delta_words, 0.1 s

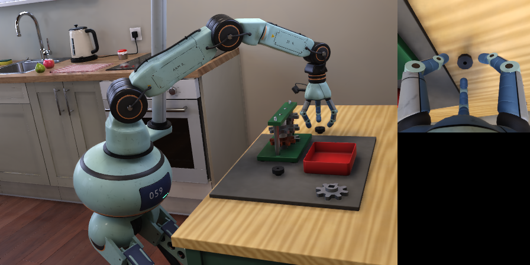R 369 544 1603, 0 100 0, 95 0 31, 64, tips 0 -41 147, 35 20 147, -34 20 147. Base. Camera 587, -4 31 95, 99 12 0

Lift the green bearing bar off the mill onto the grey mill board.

R left 6 up 45 near 8 cw 2 open 7t500497500i503501500m496502500
